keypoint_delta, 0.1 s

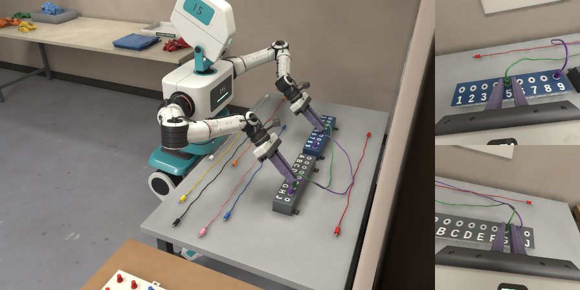R 248 831 1124, 61 71 -36, -45 -6 -89, 13. L 447 850 1528, 65 69 -32, -44 1 -90, 23. Base. Camera 923, -1 52 85, 100 2 0

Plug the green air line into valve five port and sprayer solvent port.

R501504500496500494501500505 L500500500 B500500500
